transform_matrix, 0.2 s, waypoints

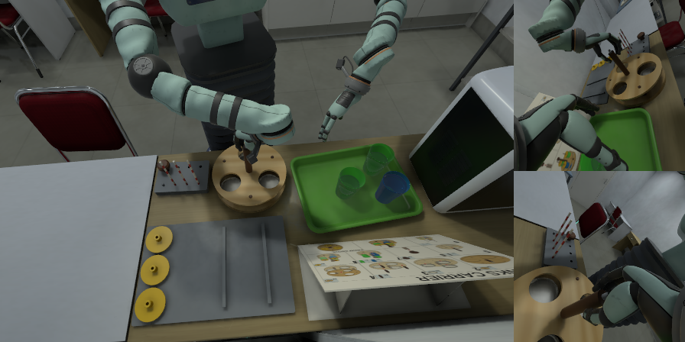R 405 -55 175, -1 0 -100, -90 -43 0, 28, tips 13 19 105, 20 60 105, 6 59 105. L 433 198 203, 0 0 -100, -49 87 0, 81, tips 13 10 103, 18 -89 104, 3 -89 105. Base. Camera 829 -149 756, -51 14 -85, 33 94 -4
right matrix: 0.427 -0.904 -0.005 0.405 -0.904 -0.427 0.005 -0.055 -0.007 0.003 -1.000 0.175; gripper: 0.028; thumb: 0.013 0.019 0.105; index: 0.020 0.060 0.105; middle: 0.006 0.059 0.105
left matrix: -0.870 -0.494 -0.003 0.433 -0.494 0.870 0.002 0.198 0.002 0.003 -1.000 0.203; gripper: 0.081; thumb: 0.013 0.010 0.103; index: 0.018 -0.089 0.104; middle: 0.003 -0.089 0.105
base: 0.000 0.000 0.000

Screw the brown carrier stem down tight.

right matrix: 0.780 -0.626 0.001 0.405 -0.626 -0.780 0.001 -0.055 0.000 -0.001 -1.000 0.175; gripper: 0.019; thumb: 0.013 0.025 0.105; index: 0.020 0.055 0.105; middle: 0.006 0.055 0.105
left matrix: -0.862 -0.506 -0.010 0.433 -0.506 0.862 0.002 0.198 0.008 0.007 -1.000 0.203
base: 0.000 -0.001 0.001
